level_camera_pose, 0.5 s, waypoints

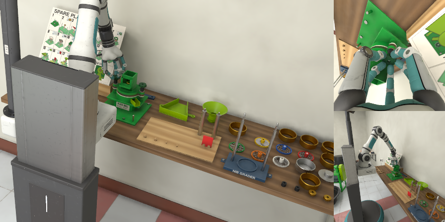R -119 963 1798, 30 95 -10, 60 -10 79, 26, tips 0 -25 145, 21 -11 145, 16 14 146, -7 16 144, -19 -2 145. Base. Camera 1119, 7 53 84, 99 -13 0
R470741700530595490560490579026t500500500i500500500m500500500r500500500l500500500 B500500500

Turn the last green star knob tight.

R470741699526595483582487556011t500514493i484516488m477487485r505478488l527493483
